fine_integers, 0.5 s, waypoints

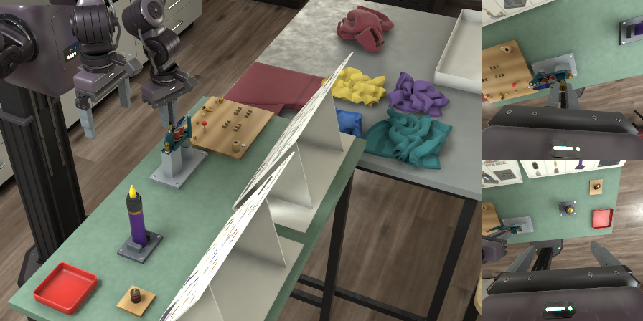R 442 -289 328, 0 0 -100, 0 -100 0, 110. L 439 -70 174, 0 1 -100, -33 -95 -1, 12. Base. Camera 1134 -1083 1047, -34 69 -63, 90 44 0
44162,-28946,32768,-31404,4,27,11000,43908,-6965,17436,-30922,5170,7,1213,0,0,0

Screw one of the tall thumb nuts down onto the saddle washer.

44149,-28950,32770,-31412,1,18,11000,43933,-7016,16679,-30918,5169,5,245,1,8,0
